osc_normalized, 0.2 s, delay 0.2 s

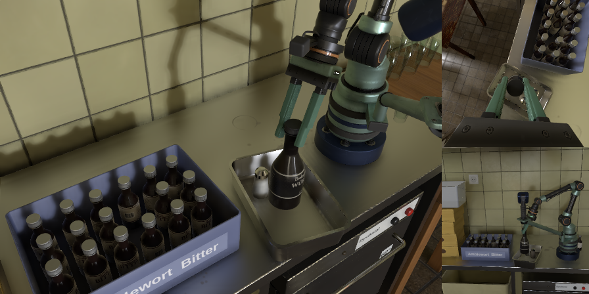R 158 311 246, 21 40 -89, 82 -57 -7, 32. Camera 170 902 705, 14 -75 -64, -98 -19 0

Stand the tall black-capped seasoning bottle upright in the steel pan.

[0.003, -0.003, -0.171, 0.000, 0.000, 0.000, 0.45]
